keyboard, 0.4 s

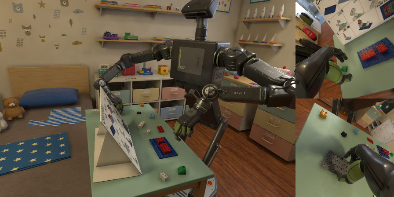R -197 527 1126, 1 100 0, 100 -1 -6, 37, tips 15 11 124, 15 82 126, 6 44 75, -10 40 66, -22 39 60. L 180 427 681, 1 100 0, 90 -1 43, 46, tips 15 -16 124, 23 -77 126, 6 -77 125, -10 -40 66, -21 -39 60. Base. Camera 553, 1 35 94, 100 -4 0

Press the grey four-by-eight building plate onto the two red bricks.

R> d1 f11 x20 thumb -1 7 -1 index -1 -7 0
